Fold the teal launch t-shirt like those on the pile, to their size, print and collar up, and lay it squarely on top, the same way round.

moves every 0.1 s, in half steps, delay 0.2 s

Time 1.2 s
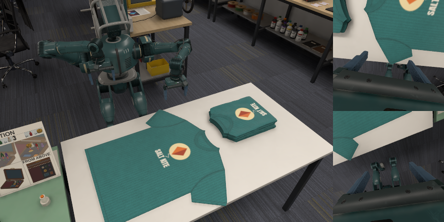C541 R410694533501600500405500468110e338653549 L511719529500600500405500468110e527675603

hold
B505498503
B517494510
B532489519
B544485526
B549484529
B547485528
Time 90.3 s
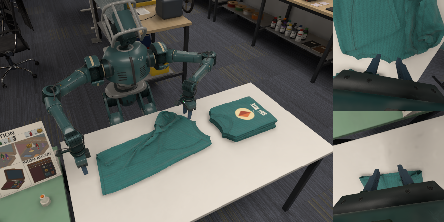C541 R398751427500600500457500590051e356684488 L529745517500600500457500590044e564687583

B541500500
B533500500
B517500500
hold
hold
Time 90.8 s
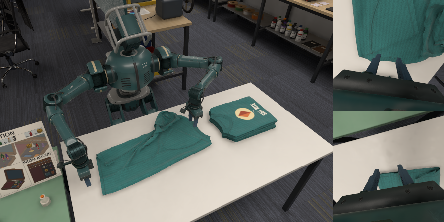C541 R406752411499600500457500590051e364684472 L537746501500600500457500590044e572687568

hold
hold
hold
hold
R511500497 L514502491
R522502493502500501497 L527502480502500501500
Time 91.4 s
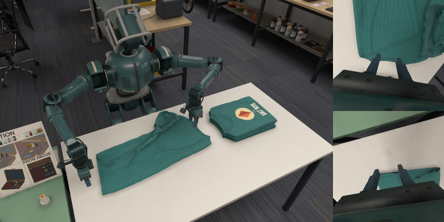C541 R405752412500600500457500590051e363684473 L536745502500600500457500590044e571687569

R530504491504500502500 L535506473504500502500
R531506489 L537508472
R532508492502500501500 L537512472502500501500
R532510492504500502500 L536516472504500502500
R530512491504500502500 L536520472
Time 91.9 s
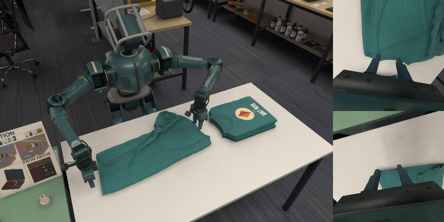C541 R411753410499600502457498590048e371686470 L544747496499600502457498590044e571688565

R528514490504500502500 L535524473502500501500
R525516491504500502500 L530526473502500501500
R525518491504500502497 L525528475504500502500
R523520492 L519528476
R517520493 L518530480503500499500
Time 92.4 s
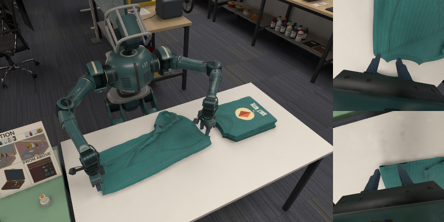C541 R419757408497600505457494590048e383689467 L553753489497600505457494590044e568692559

R514522494 L514532483e490508481
R512524495 L510536485e491508484
R511524497 L508534489
R506522497 L505532491
R504514497 L503518495
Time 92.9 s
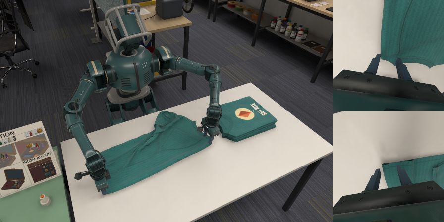C541 R424763406497600506457493590045e389693466 L557762484497600507457492590044e565695554

hold
hold
hold
R501504498 L501506498
R501510498 L502512496
R503516499 L500516496
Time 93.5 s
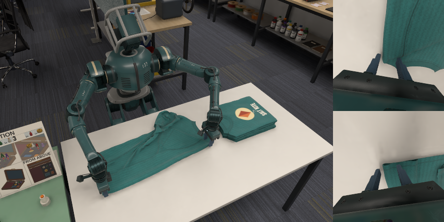C541 R424765406497600506457493590045e390694466 L558765483497600507457493590044e565697553

R501516498 L498516495497500501500
R501514498501498498500 L499516497
R501512498 L501514498
R503508499500500500500 L499508497
hold
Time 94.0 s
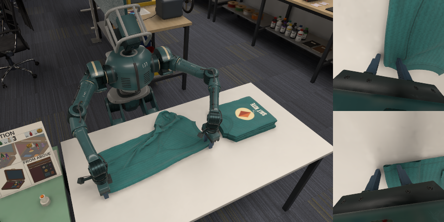C541 R425769405497600506457493590045e392697466 L558769482497600506457494590044e564699553

L500502500
R498502499500500500493 L500502500500500500494
hold
R500504500
hold
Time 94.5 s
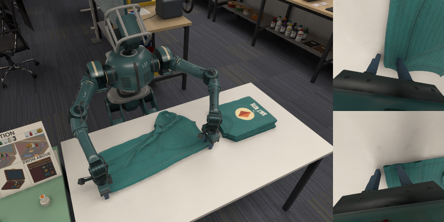C541 R425769405497600506457493590038e392697466 L558770482497600506457494590040e564699552

R500504500500500500494 L501504498500500500494
hold
hold
hold
R501504498500500500490 L500504500500500500491
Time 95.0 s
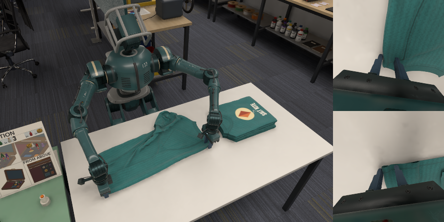C541 R425769405497600507457493590032e392697466 L558770482497600506457493590032e564699552

R501504498500500500490
hold
R500506500500500500503
R500506500500500500496 L503504499500500500495
L503506499
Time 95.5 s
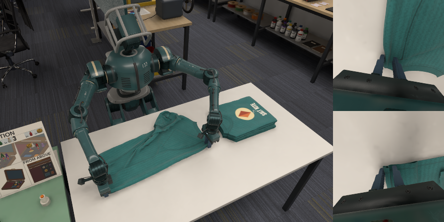C541 R425769405497600507457493590026e392697466 L558770482496600506457493590023e564699552

hold
L500506500
R501506498498500499490 L500506500501500498491
R501506498498500499490 L500506500501500498491
R499506497500500500494 L503506499500500500495
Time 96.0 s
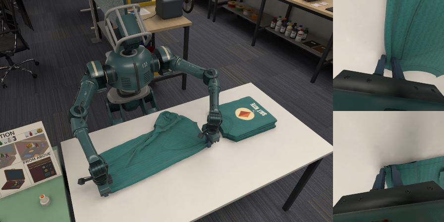C541 R425769405497600506457493590011e392697466 L558770482496600506457493590011e564699552

R498508499500500500495 L503506499500500500495
R500508500
hold
hold
L500508500500500500490
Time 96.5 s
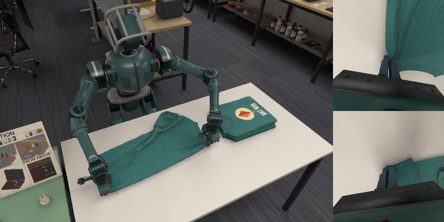C541 R425769405497600506457494590005e392697466 L558770482496600506457493590005e564699552

R500508500502500501490
hold
hold
hold
hold
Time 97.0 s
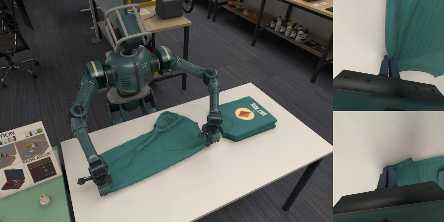C541 R425769405497600507457493590004e392697466 L558770482496600506457493590004e564699552

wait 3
R496492507498500499500 L500490504499500497500
R490476515496500498500 L500472509496500495500
R484462521495500497500 L498456512493498496500
R484454525493500496500 L495452513495498497500
R486452526493498496500 L494450515496500495500
R485450528495500497500 L493448517496500495500e511470526
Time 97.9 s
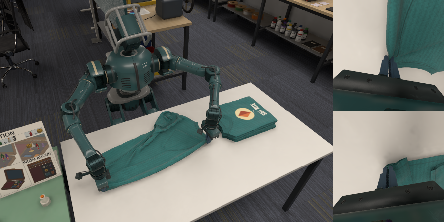C541 R422762409499600502457498590004e380690467 L557762484499600502456498590004e567695557

R481448531496500498500 L494444520495500497500e513470527
R480446533496500498500 L490444522e511472531
R481446535496500498500e450470525 L489444526496500498500
R478444536496500498500e453472525 L487442529496500498500
R478440536496500498500e455474526 L487438532496500500500
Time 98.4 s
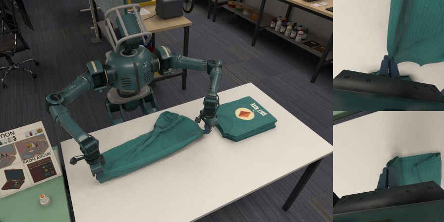C541 R417748418501600497457503590004e365682473 L555747490502600498456503590004e570688565

R477444538496500498500 L486442534496500498500
R478440541496500498500 L486440535495500497500
R477438542496500498500 L483438536495500497500
R477438542496500498500 L482438538496500498500
R478440541496500498500 L482438538496500498500
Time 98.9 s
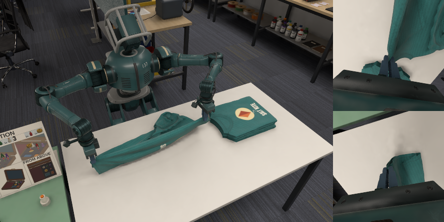C541 R411731428503600493457508590004e352677481 L551730499504600492457509590004e572682574

R478438541495500497500 L482438538495500497500
R479438543495500497500 L482438538495500497500
R479438543493500496500 L483438536493500496500
R480440541493500496500 L483440536490500497500
R481438540491498495500 L483440536491500495500
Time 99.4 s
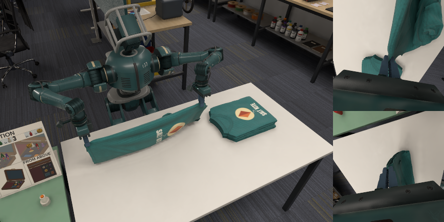C541 R405715440506599487457514589004e342677489 L546713509507599487457515589004e573678582

R483440541488498496500 L483442536491500495500
R482442538488500496500 L484444534491500495500e498480529
R482442538491500495500 L483444536491502495500
R483444536491500495500 L484446534491500495500
R484448534491500495500 L485450533490500497500
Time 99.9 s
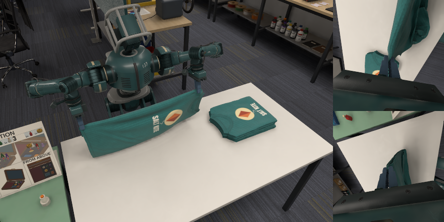C541 R400698451511597478458525587004e335678496 L541697519512597478458525587004e573673590

R485450533493500496500e488494518 L486452531490500497500
R485452533492500498500 L486454531493500496500
R486454531492500498500 L487456529493500496500
R486458526493500496500 L486460526493500496500
R487460525493500496500 L489464526493500496500
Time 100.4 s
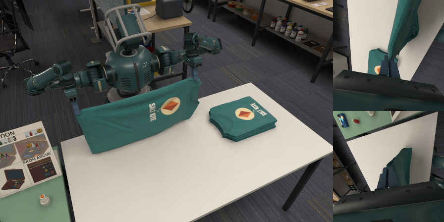C541 R396685460514594470459533585004e332677500 L537684527515594470459533585004e572670594

R490466522493500496500 L490468522495500497500
R494480515 L494480515
hold
hold
hold
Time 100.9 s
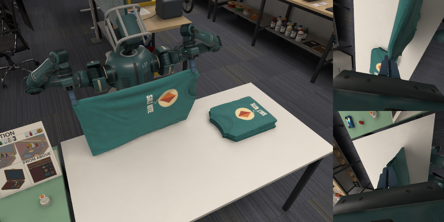C541 R393678465517593466460538583004e331677502 L535678532517593467460537584004e571667595

L500500500498500499500
hold
hold
hold
hold
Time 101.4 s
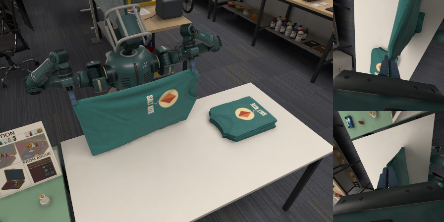C541 R393678464517593467460537583004e331677501 L534678532517593466460538584004e571667595

hold
hold
hold
hold
hold
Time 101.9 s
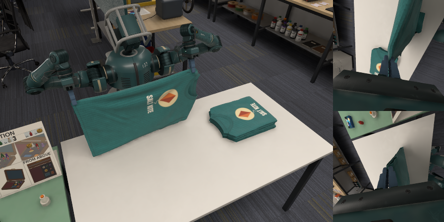C541 R393678464517593467460537583004e331677501 L535678532517593466460538584004e571667595

hold
hold
B499500500
B494500500
B483500500
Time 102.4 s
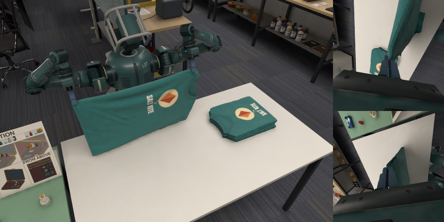C541 R393678464517593467460537583004e331677502 L534678532517593466460538584004e571667595

L499498502 B470500501
B458500501
B449500501
B442500501
R497498501 B438500501
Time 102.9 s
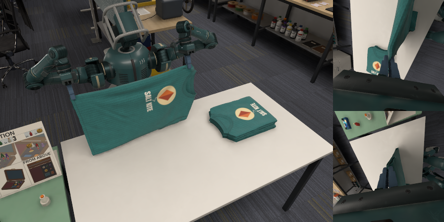C541 R386678480517593467459537583004e324677517 L527678548517593466460538583004e563667611

B437500501
B438500502
B442500502
B450500501
B459500501
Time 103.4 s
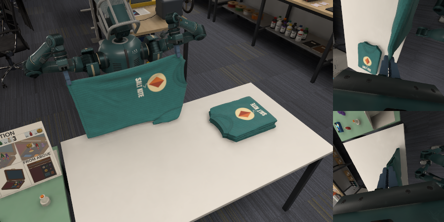C541 R372678510517593467459538583004e310677547 L513678579517593466459538583004e549667642

B471500501
B483500500
hold
hold
hold
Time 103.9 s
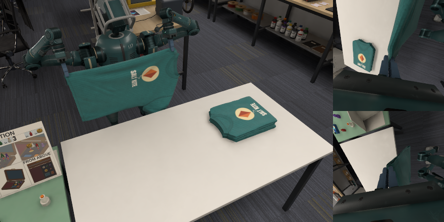C541 R366678523517593467459538583004e304677559 L507678592517592466459538583004e543667655

hold
hold
hold
hold
hold
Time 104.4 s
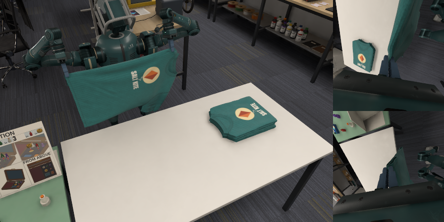C541 R367678522517593467459537583004e304677559 L507678591517593466459538583004e543667655

hold
hold
hold
hold
hold
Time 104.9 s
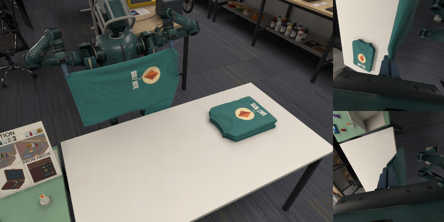C541 R367678522517593467459537583004e304677559 L507678591517593466459538583004e543667655

hold
hold
hold
hold
hold
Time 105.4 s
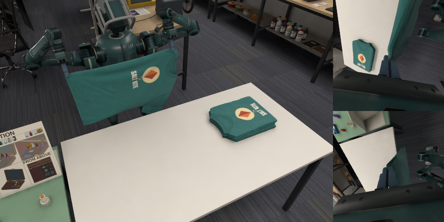C541 R367678522517593467459537583004e304677559 L507678591517593466459538583004e543667655

hold
B507500500
B520500500
B535500500
B545500500
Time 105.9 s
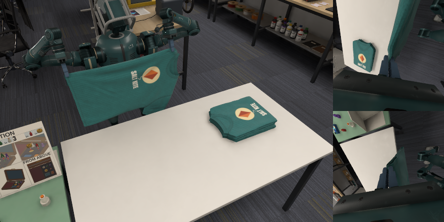C541 R368677520517593466459538583004e306677556 L509677589518592466459538583004e545667652

B545500500
B537500501
B521500501
hold
hold
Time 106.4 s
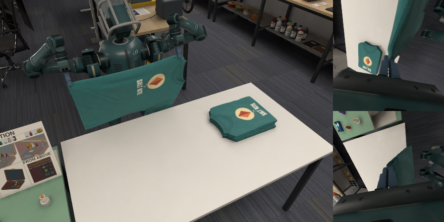C541 R377678500517593467459537583004e315677537 L518678569517593467459537583004e553667634

R498498504 L498498504
hold
hold
hold
hold
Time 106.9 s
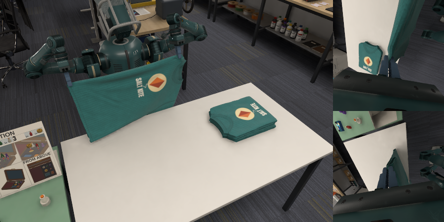C541 R377678501517593467459537583004e314677538 L517678570517593466459538583004e553667634

hold
R502500483502500501500 L505500482502500501500e497492494
R506502464504502502500 L508502464504500502500e494484486
R508504455505502503500 L511502454505502503500e494486477
R509506453504502505500 L511504454505502503500e496490473
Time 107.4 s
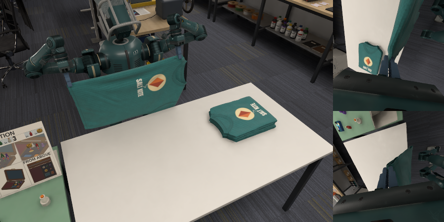C541 R377678498516593468459536584004e316676537 L518678567517593468459536584004e552666632

R511506454504502505500 L513506455505502503500
R512510457505502503500 L514508453505500503500
R514516457505500503500 L516512454505500503500
R514524457505500503500 L516520457505500503500
R516534458505500503500 L516530458505500503500
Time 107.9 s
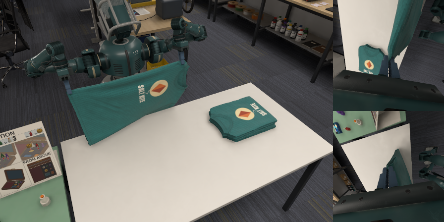C541 R381681485513596474459529586004e321671532 L522680554513596474459530586004e552664624

R516542458505500503500 L516538458505500503500
R515550460507500504500 L517548459507500504500
R515556460507500504500 L517554459507500504500
R517560459507500504500 L517560459507500504500e501514478
R516560461507500504500 L517562459505500503500
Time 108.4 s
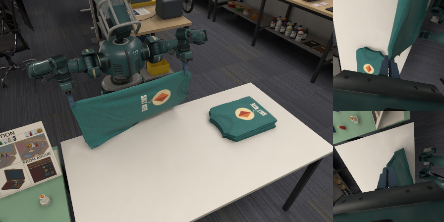C541 R385693474509598480458522588004e326672526 L527692543510597480458522588004e552668616

R515558463505500503500e521500482 L517560459505500503500
R518556462505500503500 L519558460507500504500
R518554462505500503500 L518556462505500503500
R516558461505500503500 L518558462505500503500
R515558463504500502500 L518558462505500503500
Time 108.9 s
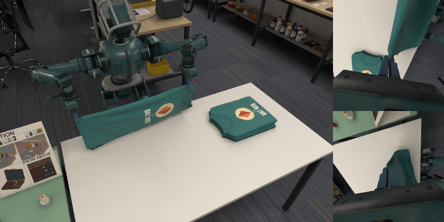C541 R390709464506599486457515589004e333672520 L532708532506599486457516589004e552673609

R516558466504500502500 L517558464506500501500
R516558466505500503500 L517560464504500500500e493516471
R516558466505500503500 L516560466504500502500e493526467
R515558467504500502500 L516558466505500503500e492532468
R515558467504500502500 L517560468505500503500e489530465
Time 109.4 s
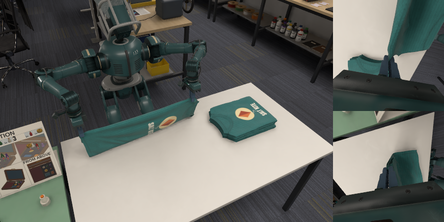C541 R395725454504600492457509590004e342676514 L536724522504599491457510590004e550679600

R513558468505500503500 L515558467504500502500e488522468
R513556471505500503500 L514558469504500502500
R513556471 L513556471504500502500
R512554473502500501500 L514556474504500502500
R511552474502500501500 L511552474
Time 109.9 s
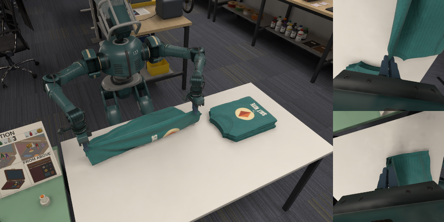C541 R399741446502600496457505590004e352682508 L540740513502600496457505590004e547686591

R511550474504500502500 L511552474503500499500
R511548476 L512550477
R510548478502500501500 L511548479504500502500
R509544480 L509544480
R509540480502500501500 L508542481502500501500
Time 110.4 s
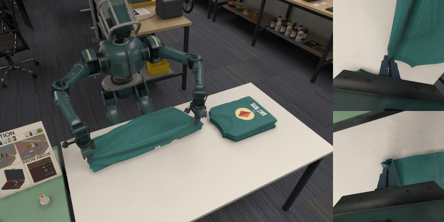C541 R402755439501600499457502590004e364689504 L544754507501600498457502590004e542694583

R508538481 L509540484
R508536486501500503500 L508536486502498501500
R504522493 L505520491
hold
hold
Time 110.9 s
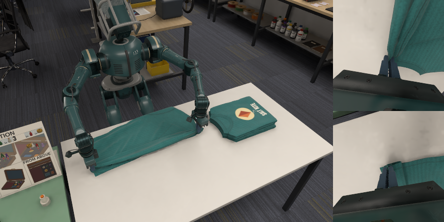C541 R404764435500600500457500590004e374696503 L545764503500600500457500590004e536699577

L500500500
hold
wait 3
B507500500
B520500500
R501502498502500501500 B535500500
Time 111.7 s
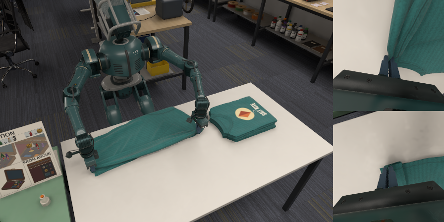C541 R404764435500600499457501590004e374696502 L546763502500600499457500590004e537699576

R502504496 B547500500
B556500500
B560500500
B560500500
B556500500
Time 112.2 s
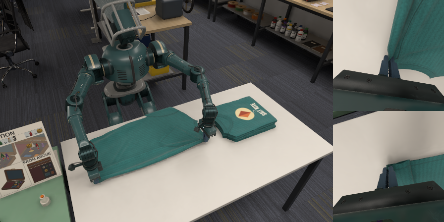C541 R415764411500600500457500590004e386696479 L557764479500600500457500590004e548699553

B549500500
B539500500
B525500500
B510500500
hold
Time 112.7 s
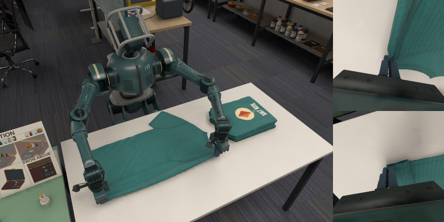C541 R426764389499600500457499590004e396696458 L567764457500600500457500590004e558699531

hold
hold
hold
hold
hold
hold
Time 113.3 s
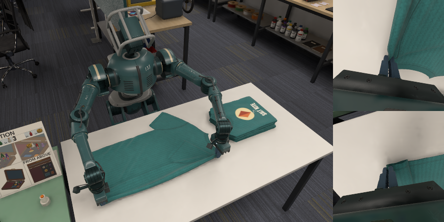C541 R426764390500600500457500590004e396696458 L567764457500600500457500590004e558699531

hold
R502506496498500499500 L502506496498500499500
R504510493496500498500 L504510493496500498500
R505512491496500498500 L504512493496500498500
R505512491496500498500 L504512493496500498500
R505512491495500497500 L504514493496500498500
R505512491495500497514 L503512490495500497514
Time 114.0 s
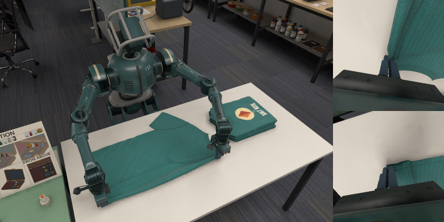C541 R426766388501600498457502590004e397698457 L568766456501600497457503590004e558700531

R503506490493500496500 L503506490491500495500
R504500493491500495513 L504502493491500495514
R503496495493500496500 L503498495493500496500
R502498496496500498506 L500498496496500498506
R502500496 L502500496
